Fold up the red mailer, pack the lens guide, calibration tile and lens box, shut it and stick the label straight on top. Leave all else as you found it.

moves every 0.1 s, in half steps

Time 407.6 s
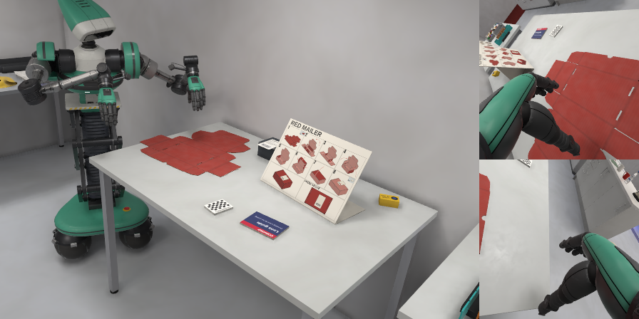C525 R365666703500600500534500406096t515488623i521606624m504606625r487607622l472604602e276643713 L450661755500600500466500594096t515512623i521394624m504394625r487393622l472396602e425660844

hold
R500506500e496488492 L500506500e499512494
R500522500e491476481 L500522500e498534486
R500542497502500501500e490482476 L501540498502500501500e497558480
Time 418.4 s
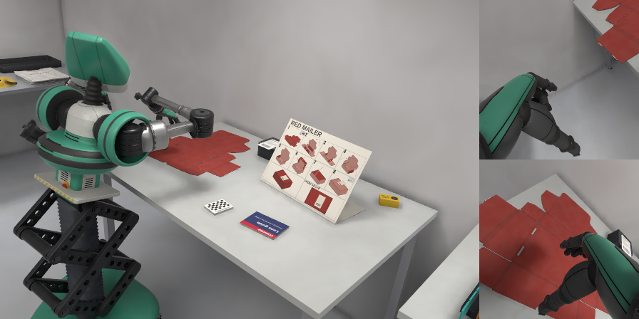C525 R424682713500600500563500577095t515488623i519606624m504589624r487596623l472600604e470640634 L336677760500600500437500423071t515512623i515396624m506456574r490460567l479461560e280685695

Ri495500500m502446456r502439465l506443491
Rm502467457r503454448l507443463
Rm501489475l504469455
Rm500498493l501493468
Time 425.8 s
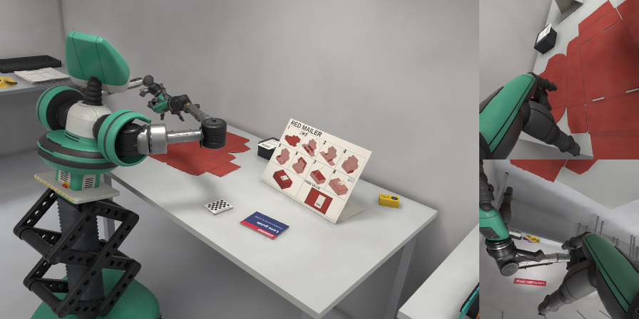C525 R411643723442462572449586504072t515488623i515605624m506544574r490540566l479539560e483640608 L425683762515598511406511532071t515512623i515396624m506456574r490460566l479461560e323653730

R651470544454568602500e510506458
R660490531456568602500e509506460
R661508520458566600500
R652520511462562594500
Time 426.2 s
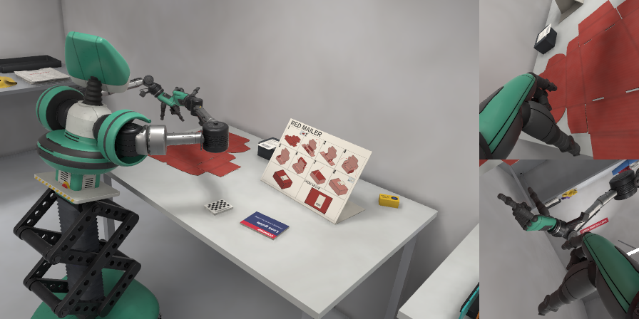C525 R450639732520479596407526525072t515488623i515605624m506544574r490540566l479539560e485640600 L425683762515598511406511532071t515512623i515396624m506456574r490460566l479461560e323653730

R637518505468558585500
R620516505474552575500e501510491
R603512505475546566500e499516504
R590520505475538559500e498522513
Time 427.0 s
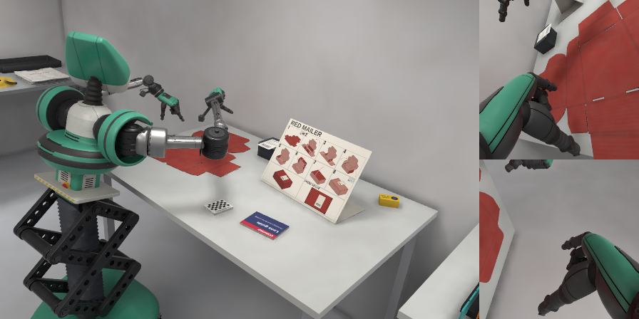C525 R491653732555556562443471577072t515488623i515605624m506544574r490540566l479539560e485646601 L425683762515598511406511532071t515512623i515396624m506456574r490460566l479461560e323653730

R520548480470508545500e496520512
R514552471471502541500e498518506
R511558461469498537500e498516499
R511560454465496532500e500512497
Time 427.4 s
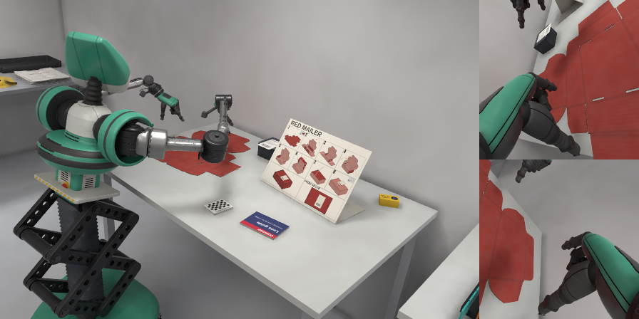C525 R493665725535582546454473584072t515488623i515605624m506544574r490540566l479539560e484650602 L425683762515598511406511532071t515512623i515396624m506456574r490460566l479461560e323653730

R507560449466494527500
R505558445468492524500
R504548446472492519500
R503538451476492517500
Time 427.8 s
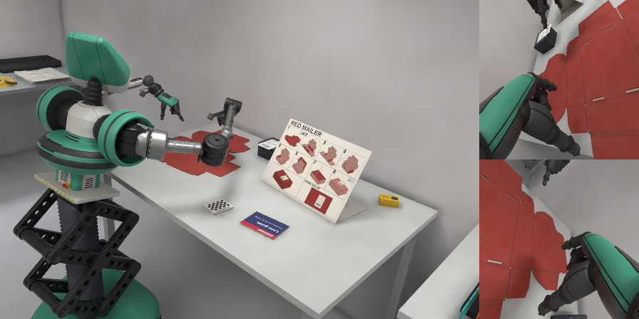C525 R494678713518595527453484587072t515488623i515605624m506544574r490540566l479539560e484652600 L425683762515598511406511532071t515512623i515396624m506456574r490460566l479461560e323653730

R500528458481492513500
R499520470486494509500
R500512480491496506500
R500506490495498504500
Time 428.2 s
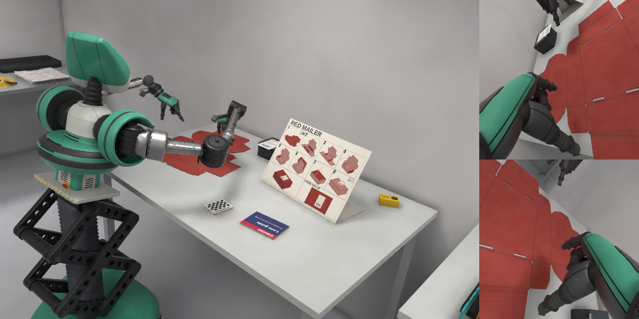C525 R493683706509598517450489586072t515488623i515605624m506544574r490540566l479539560e484653599 L425683762515598511406511532071t515512623i515396624m506456574r490460566l479461560e323653730

hold
R498500499
hold
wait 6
R511506508500498500500t500505502i500489502 L506506512500502500500t500495501i500505501
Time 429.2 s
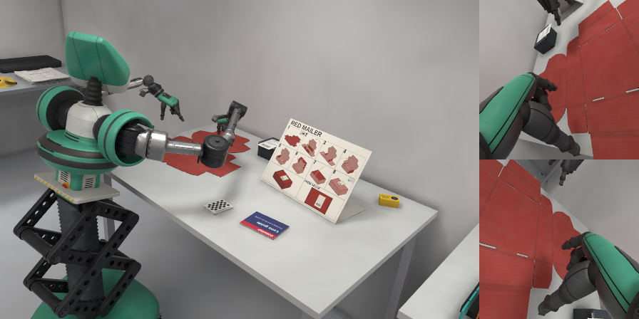C525 R493683705508598517450490586072t515488623i515605624m506544574r490540566l479539560e484653599 L425683762515598511406511532071t515512623i515396624m506456574r490460566l479461560e323653730

R523514519500496500500t500511502i500483500 L515514528500506500500t500489501i500511501
R540526536500492500500t500511501i500485496 L527526549500508500500t500488501i500511500
R552532547501490498500t500511499i500488489 L533532561502510501500t500489499i500507498
R547528541501490498500t500509495i501489484 L529528553502510501500t500490493i500508490
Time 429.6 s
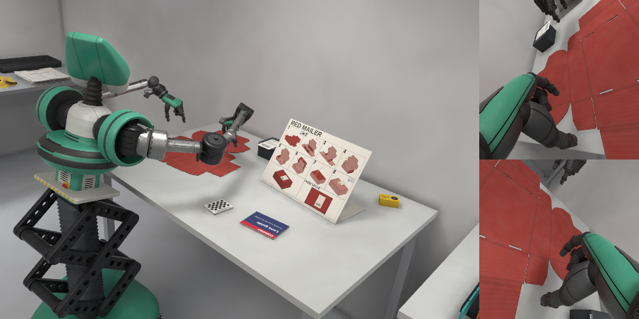C525 R501688712507598517446490583049t515501625i515585620m506544574r490540566l479539560e482654610 L430688771515598510408510537051t515499624i515410625m506456574r490460566l479461560e334654730

R532518528501492498500t500510489i500496492 L522520535t500488486i500512483
R515506513t501511484i501497494 L510508517503504500500t501489484i501510484
Rt499505491 Lt500495491i500503492
Rt500504493 L497498500t500498497i500499500l500500499
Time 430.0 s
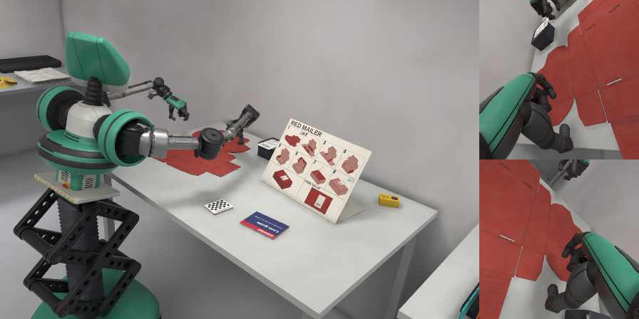C525 R505691716507598518443489581032t516514610i516578608m506544574r490540566l479539560e479654617 L433691776516598510409510541031t516485609i516422608m506456574r490460566l479461560e343653729

Rt499502500i500499500l500500499 L498500499500498500500t500493498i501505499m500500498r500499498l500500498
Rt500507498i500494498m500500498r500500498l500500498 Lt500499499i500501499m501500500r500499500l500500499
Rt500500499i500499499m501500500r499500500l500500499 Lt500496499i501504498m500500499r500500499l500500499
R500502500t501500498i500502500m500500501r500500501 L500502500t500502499i500498500m500500501r500500501l500500501
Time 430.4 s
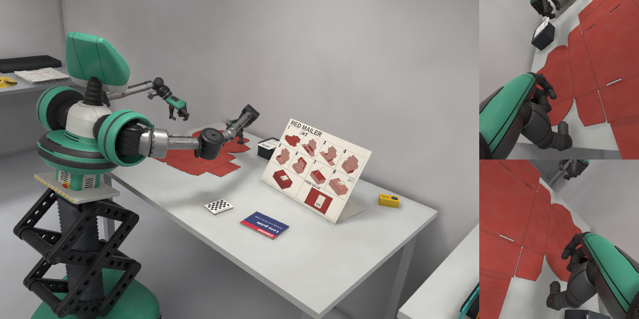C525 R505691716507598518443490581026t515518608i516574607m506544573r490540565l479539559e479654617 L433691776516598510409510540027t516482607i516424607m507456573r490460565l479461559e342653729

R499518502m500500501r500500501l500500501 L498516499
R499538504 L496534499
R499568509e490520510 L494560498t500501500
R499584512e486524517 L492578497500502500500
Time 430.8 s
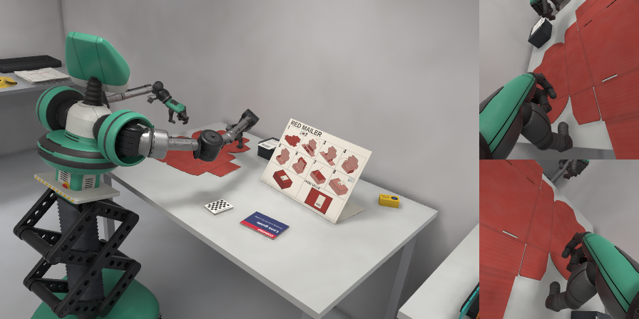C525 R505698717507598518443490581029t516517607i516578608m506544574r490540566l479539560e478656618 L432698775516598510409510540029t516483607i516423607m506456574r490460566l479461560e342656728

R499578509e484526518 L492572497
R500554507e487520515 L495550496
R500526503 L497522498
R500508500 L498506499
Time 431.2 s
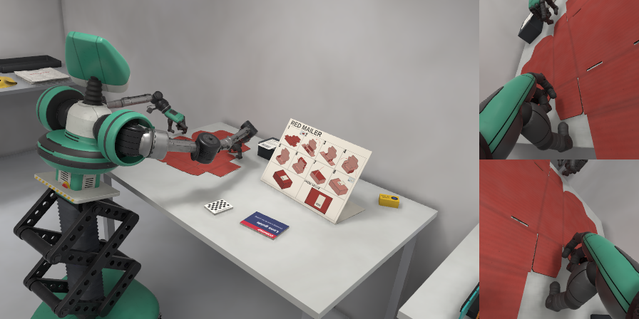C525 R505711718507598518443490581029t516517607i516578608m506544574r490540566l479539560e475660622 L431709775516598510409510541029t516483607i516423607m506456574r490460566l479461560e341661727

hold
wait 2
L500500500
R498502499 L500504500
R500508500 L498508499
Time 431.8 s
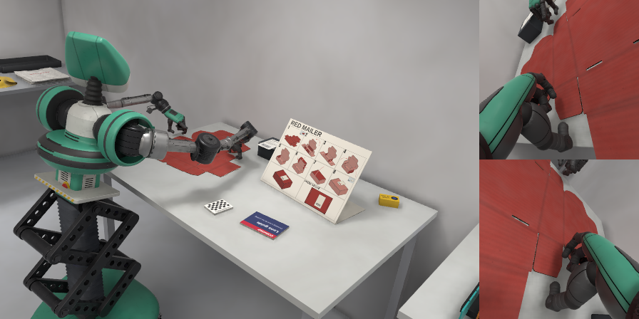C525 R505711718507598518443490581029t516517607i516578608m506544574r490540566l479539560e475661621 L431709775516598510409510541029t516483607i516423607m506456574r490460566l479461560e342661727

R500510500 L498510499
R500510500 L500510500
R498510499 L500512500
R500512500 L501512498
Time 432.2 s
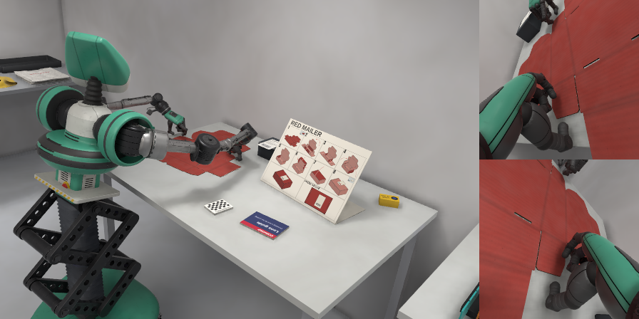C525 R505713718507598518443490581029t516517607i516578608m506544574r490540566l479539560e475661622 L431712775516598510409510541029t516483607i516423607m506456574r490460566l479461560e342662727

R500510500 L500510500
R500500500 L500500500
hold
hold
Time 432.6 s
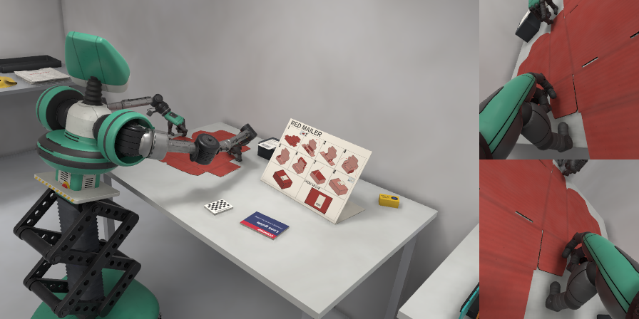C525 R505714718507598518443490581029t516517607i516578608m506544574r490540566l479539560e474662622 L431713775516598510410510541029t516483607i516423607m506456574r490460566l479461560e342662726

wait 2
Rt499499500 L500498500
hold
L500502500
L500506500
L500510500
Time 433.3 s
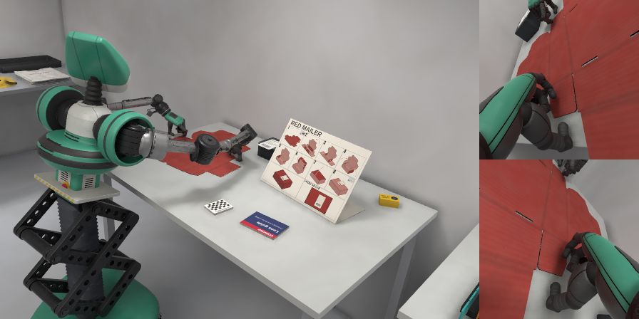C525 R505714718507598518443490581030t515516607i516578608m506544574r490540566l479539560e474662622 L431713775516598510410510541029t516483607i516423607m506456574r490460566l479461560e342662726

L500510500
Rt501500500 L500512500
L500500500
hold
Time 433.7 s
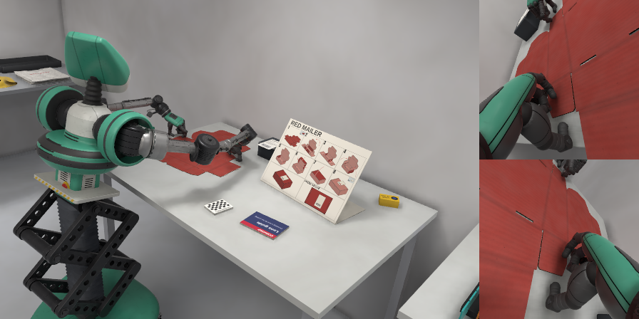C525 R505714718507598518443490581030t516516607i516578608m506544574r490540566l479539560e474662622 L431714775516598510409510541029t516483607i516423607m506456574r490460566l479461560e343663726

hold
hold
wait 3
R496500502 L502500497t500501500
R494500505 L506500495
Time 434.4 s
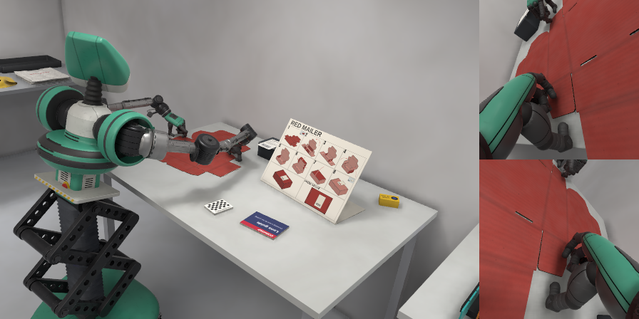C525 R505714719507598518443490581030t516516607i516578608m506544574r490540566l479539560e474662622 L431714775516598510409510541029t516484607i516423607m506456574r490460566l479461560e343663726

R493500507 L507500493
R491500506 L507500493
R491500506 L507500493
R493500507t500501500 L509500491
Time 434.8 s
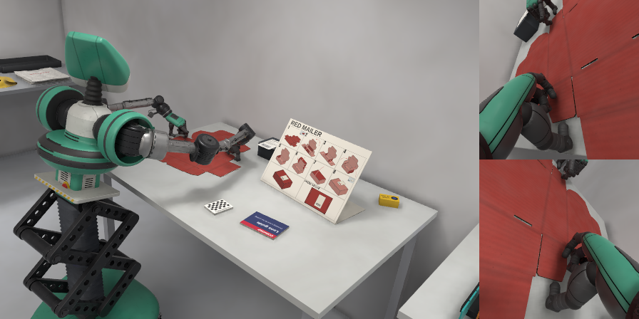C525 R503714720507598518443490582030t516516607i516578608m506544574r490540566l479539560e474662623 L433714773516598510409510541029t516484607i516423607m506456574r490460566l479461560e343663726

R493500507 L509500491
R491500506 L509500494
R491498506 L509500494
R490498507 L507500493498498499500
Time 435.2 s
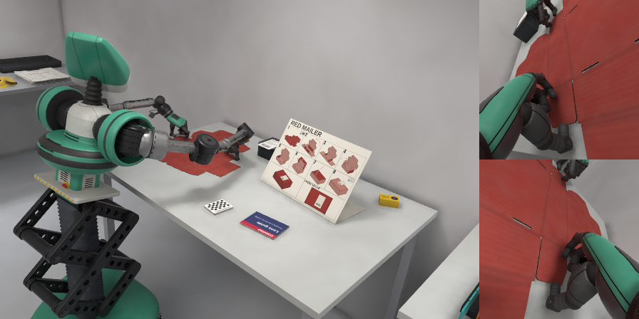C525 R502714721508598517443490582030t515516607i516578608m506544574r490540566l479539560e474662623 L434714772515598510409510541031t516485607i516423607m506456574r490460566l479461560e344663726

R500500500 L500500500500500500500t500499500
hold
Lt501498499
Rt500500499 L500500500
hold
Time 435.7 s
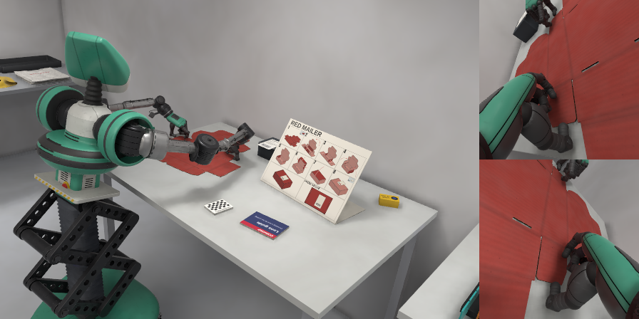C525 R502714721507598518443490581029t516517607i516578608m506544574r490540566l479539560e474662623 L434714773515598511409510541029t516484607i516423607m506456574r490460566l479461560e344663726

hold
R497498500499500502500 L501500498498500499500t500499500
L502498497498500496500
R498492503 L502494497
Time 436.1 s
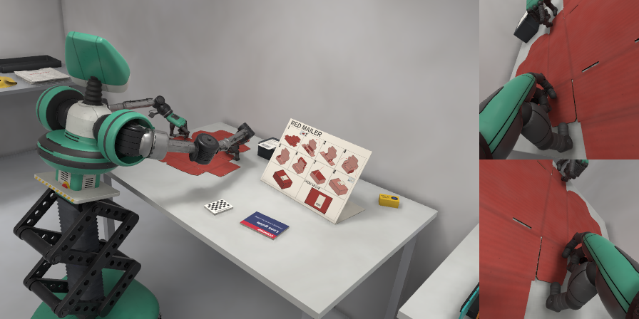C525 R502714721507598517443490581029t515516607i516578608m506544574r490540566l479539560e474662624 L434714773516598510409511541029t516484607i516423607m506456574r490460566l479461560e343664726

R498488503t501500500 L502490497
R496482502 L504482498
R496476502t501501499 L505476496t500498499
R494472505 L506470495
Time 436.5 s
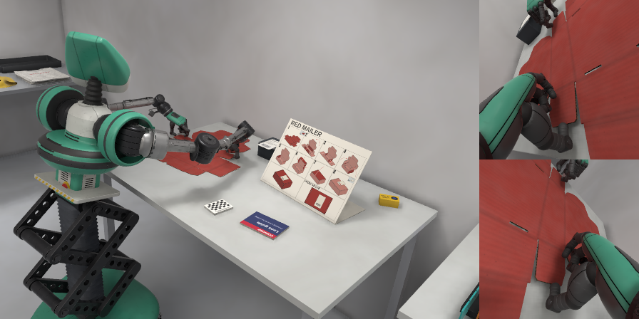C525 R502711721507598517443490581030t516516607i516578608m506544574r490540566l479539560e474661623 L434711772517598510410511541029t516484607i516423607m506456574r490460566l479461560e343663726

R491470506 L507468493
R489468509 L511468491t501498498
R485466511500498500500 L515468486
R481468516 L520466482
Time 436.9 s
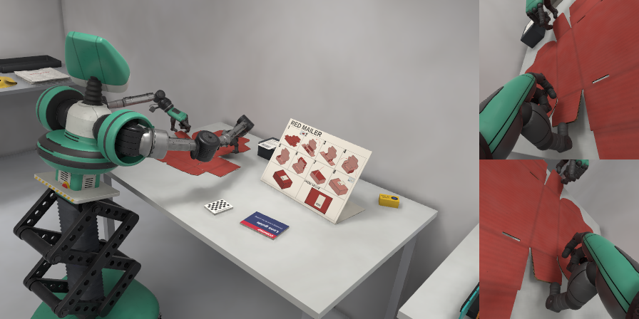C525 R500705722507598517442490581030t516516607i516578608m506544574r490540566l479539560e475659623 L436705771517598510410511541029t515483607i516423607m506456574r490460566l479461560e343661727

R477470518 L524468480
R475474521 L525472479
R474478523t502501499 L525478479t502500499
R474484523 L527484480
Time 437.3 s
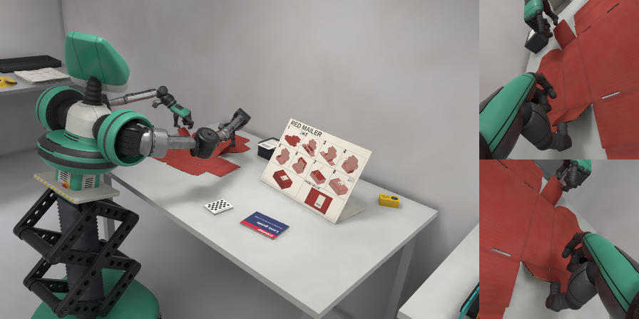C525 R496698726507598517442490581029t516517606i516578608m506544574r490540566l479539560e474656626 L440698767517598510410511541027t515482606i516423607m506456574r490460566l479461560e344659727

R472488522 L528488478t502501500
R472492522t501500500 L529490477t502502500
R471496523 L529494477
R471498523t500499500 L529498477t502502500
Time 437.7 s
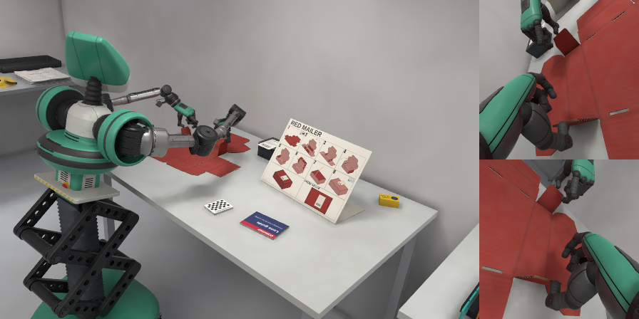C525 R490696731506598517442490581028t517518606i516578608m506544574r490540566l479539560e472655628 L446696763517598510410511541028t516482606i516423607m506456574r490460566l479461560e348658726

R474504523500504500500t500498500 L528504475499498502500t501502500
R478514521498514503500e496500505 L524514480496486502500t501503500e504500498
R484524518497526508500 L522526486492474501500e496504499
R489532519496534509500t500497501 L520534492489466502500
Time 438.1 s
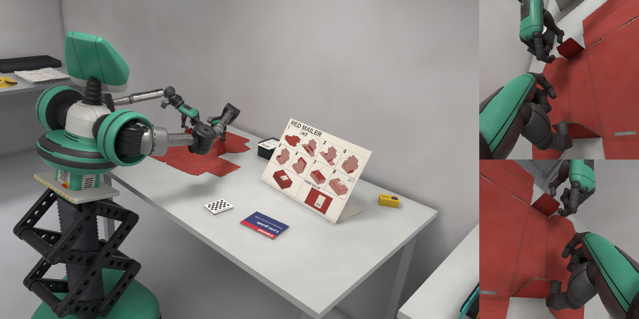C525 R485696735506599515450490586027t516519606i516578608m506544574r490540566l479539560e471655630 L451696758515598509406512532027t516482606i516423607m506456574r490460566l479461560e349657726

R490538520495536511500 L523540492488464503500t501504501
R492540521495538511500 L522542496488462503500
R492526521497538510500t501498500 L522524496488462499500t500502500
R492524514499536509500 L515524496490464497500
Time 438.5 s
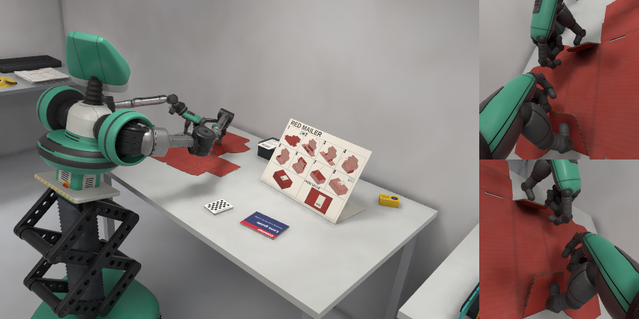C525 R483704740501599510476490597031t516515607i516578608m506544574r490540566l479539560e470657631 L456704757511599503401511505031t517485607i516423607m506456574r490460566l479461560e350659725

R496526509499532509500 L510526497491468499500t499500499
R500530507501532506500t500500499 L506530502494468501500
R504532505502532501500 L505530506497468500500
R503526502500520500500t499501499 L503526502500480500500t500500499
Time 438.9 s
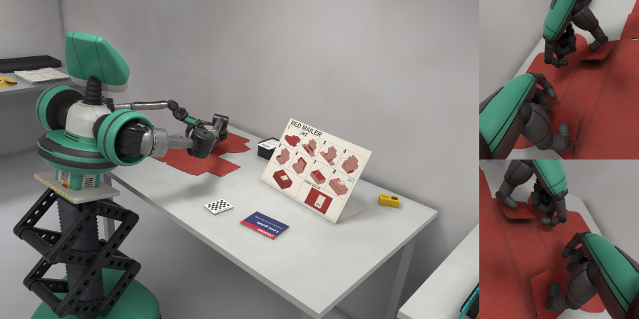C525 R482709741499599510497490599031t517515607i516578608m506544574r490540566l479539560e470659630 L457709757511599501402511484030t516485607i516423607m506456574r490460566l479461560e349661725

R500518500 L501518498
R500500500 L500500500
R501480498 L499482502
R509458491500492500500 L490460507501508498500t499500499
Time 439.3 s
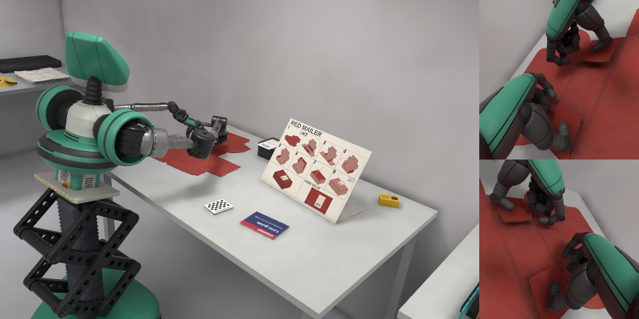C525 R483710741500600510503490599029t516516607i516578608m506544574r490540566l479539560e470659630 L458710757511599502403511478029t516484607i516423607m506456574r490460566l479461560e349661725

R514446483500486500500e515476489 L481444509501514498500
R512436487501482498500e513472492 L483434507500518500500e490470510
R503434492501480498500e507472500 L490432500500518500500t500501500
R492454494498482499500 L488448486501506498500t501500500
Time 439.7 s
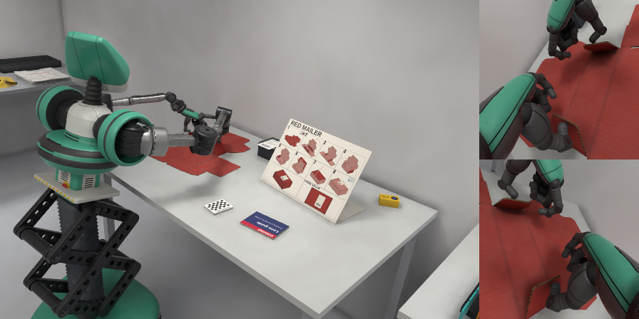C525 R485698739500599510491490599029t516516607i516578608m506544574r490540566l479539560e473654628 L455697759511599501401511490029t515483607i516423607m506456574r490460566l479461560e347656727

R483480493496484499500 L478466469501492496500
R468492489493478500500 L464470447500480493500
R458490487491470499500 L455468428501472491500
R454490485490466497500 L449482417500468493500
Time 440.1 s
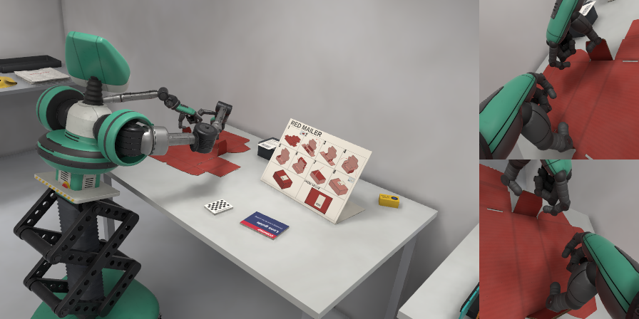C525 R479695737499600506474494596029t516516607i516578608m506544574r490540566l479539560e472653629 L448690749516599504404516478029t516483607i516423607m506456574r490460566l479461560e334655730

R454492485490466497500 L450502412500466493500
R457502488493466500500 L451522411501466496500
R459514495496466499500 L454530410501466498500e469516495
R458524500497466500500 L453532412501466498500e484518496
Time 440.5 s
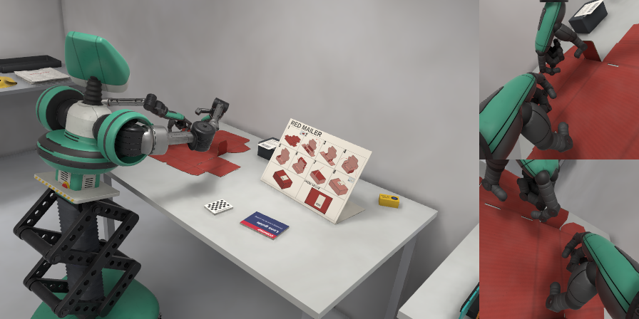C525 R471694734499600501454499589029t516516607i516578608m506544574r490540566l479539560e469653633 L439692733519598509412521458029t516483607i516423607m506456574r490460566l479461560e322658729

R459528502498466499500 L453532412501466498500
R462534502500468500500 L453534412501466498500
R466536503500470500500 L454532413501466498500
R474548501497480498500 L457546420501468498500
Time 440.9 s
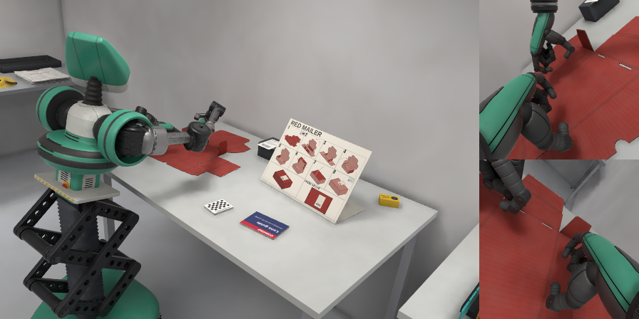C525 R462702735500600500432500573029t516516607i516578608m506544574r490540566l479539560e464656638 L427699713519597515427524436029t516483607i516423607m506456574r490460566l479461560e323664728

R484556501497490498500 L462558433500472500500e531542485
R493552500497498498500 L473556451500480503500
R497540500497500498500 L483544468500486503500
R499520502 L492524484
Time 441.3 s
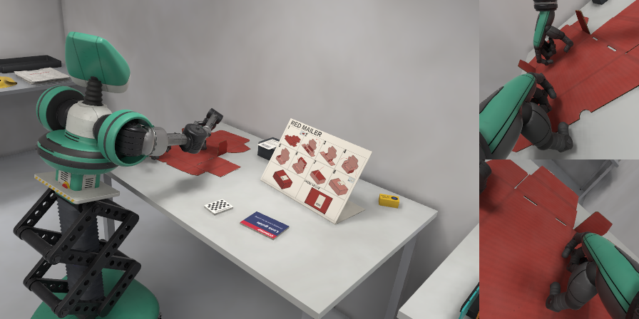C525 R460711735501600497429503570029t516516607i516578608m506544574r490540566l479539560e461659641 L421709703517597518437525426029t516483607i516423607m506456574r490460566l479461560e327672725

L496510495
hold
hold
hold
R501504498
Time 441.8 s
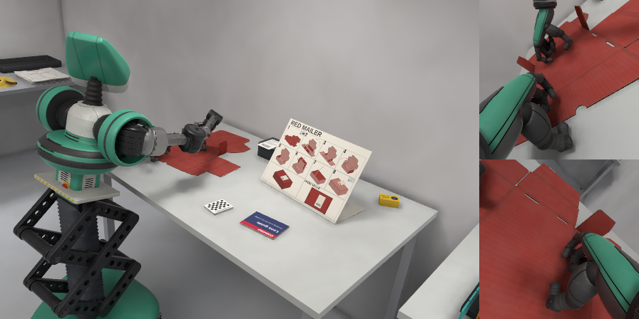C525 R460713735502600497429504570029t516516607i516578608m506544574r490540566l479539560e460659641 L421711701516597518439524425029t516483607i516423607m506456574r490460566l479461560e328673724

R501510498
R500514500
R498514499
R501518498
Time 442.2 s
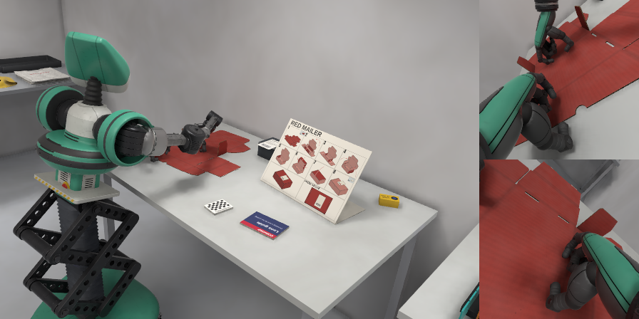C525 R460715735502600498429503570029t516517607i516577606m506544574r490540566l479539560e460660641 L420711701516597518439524425029t516483607i516423607m506456574r490460566l479461560e328673724

R501524498
R501528498
R501530498i499501502
hold
Rt501499501i499501503
hold
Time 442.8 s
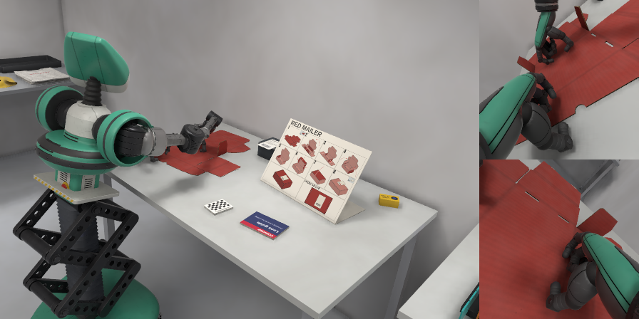C525 R460715735502600498429503570029t516517607i516577606m506544574r490540566l479539560e459660642 L420711701516597518439524425029t516483607i516423607m506456574r490460566l479461560e328673724

hold
R502532497i499502503 Li504506503
Ri499502504
Li504511496
R501534498t501499500 Li503511495
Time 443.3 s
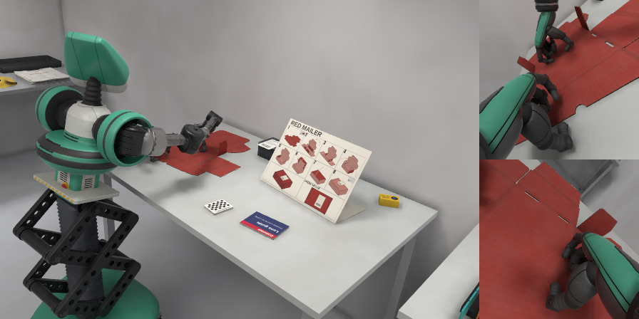C525 R459715735502600498429503570029t516516607i516577606m506544574r490540566l479539560e459660642 L420711701516597518439524425025t516483607i521430609m506456574r490460566l479461560e328673724

Ri499503504 Li502511495
Li501510494
Li500509493
Ri498504504 Li499509493
